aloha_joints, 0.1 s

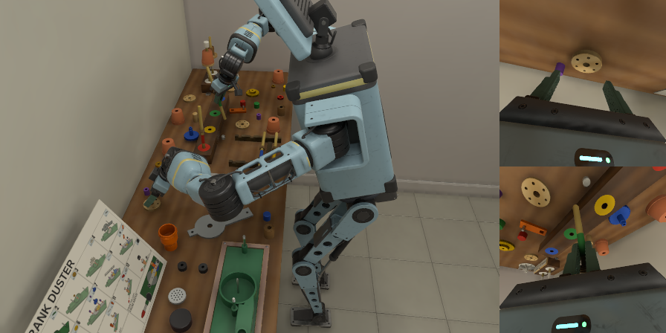R joints 122 53 -112 126 66 -83 108, 458 -271 982, 35 -22 -91, 53 85 0, 11. L joints 93 37 -95 93 42 -60 71, 617 195 875, 58 -1 -81, 0 100 -1, 81. Torso joints 466. Base. Camera 134 1165 1877, 10 -75 -65, -99 -12 -2
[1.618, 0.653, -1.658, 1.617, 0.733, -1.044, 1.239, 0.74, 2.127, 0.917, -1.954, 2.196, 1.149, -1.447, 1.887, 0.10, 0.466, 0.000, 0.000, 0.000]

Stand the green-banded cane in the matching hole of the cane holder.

[1.618, 0.653, -1.658, 1.617, 0.734, -1.044, 1.239, 0.74, 2.132, 0.986, -1.993, 2.250, 0.972, -1.419, 1.810, 0.00, 0.466, 0.000, 0.000, 0.000]
